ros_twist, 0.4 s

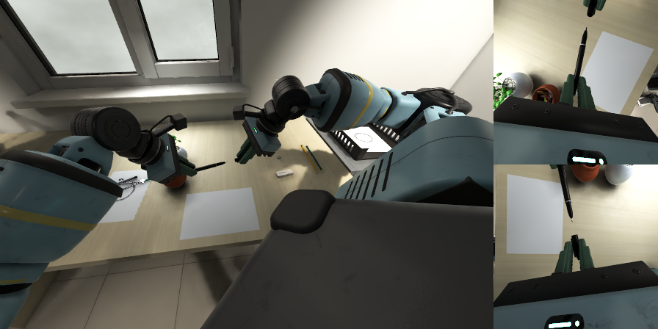R 446 -359 118, 45 24 -86, 82 -48 29, 13. L 523 -232 119, -2 -55 -84, -83 48 -29, 9. Camera 204 -66 433, 45 -59 -67, -79 -61 0

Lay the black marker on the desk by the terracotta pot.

right_twist: {linear: {x: 0.109, y: 0.028, z: -0.036}, angular: {x: 0.15, y: 0.23, z: -0.31}}
right_gripper: {position: 0.000}
left_twist: {linear: {x: 0.061, y: 0.109, z: -0.034}, angular: {x: 0.12, y: 0.24, z: 0.32}}
left_gripper: {position: 0.000}
